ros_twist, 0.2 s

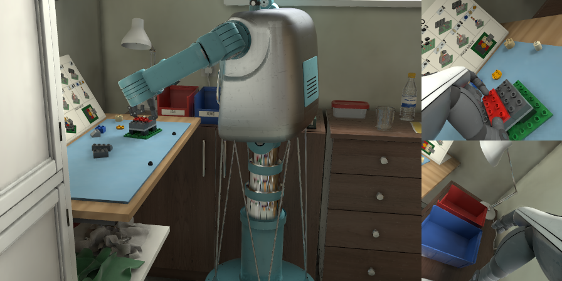R 299 -468 284, 0 0 -100, 100 0 0, 96, tips 15 -12 123, 21 106 124, 4 106 125. L 443 123 62, 2 -1 -100, -100 -4 -2, 30, tips 16 -17 106, 16 -79 107, 6 -45 63. Base. Camera -590 1696 557, 41 -86 -29, -90 -43 0

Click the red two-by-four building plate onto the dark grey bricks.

right_twist: {linear: {x: 0.000, y: 0.000, z: 0.000}, angular: {x: 0.00, y: 0.00, z: 0.00}}
right_gripper: {position: 0.096}
right_thumb: {thumb_x: 0.000, thumb_y: 0.000, thumb_z: 0.000}
right_index: {index_x: 0.000, index_y: 0.000, index_z: 0.000}
right_middle: {middle_x: 0.000, middle_y: 0.000, middle_z: 0.000}
left_twist: {linear: {x: -0.010, y: 0.001, z: -0.037}, angular: {x: 0.00, y: 0.00, z: 0.00}}
left_gripper: {position: 0.014}
left_thumb: {thumb_x: 0.000, thumb_y: 0.000, thumb_z: 0.000}
left_index: {index_x: 0.000, index_y: 0.000, index_z: 0.000}
left_middle: {middle_x: 0.000, middle_y: 0.000, middle_z: 0.000}
cmd_vel: {linear: {x: 0.000, y: 0.000}, angular: {z: 0.00}}
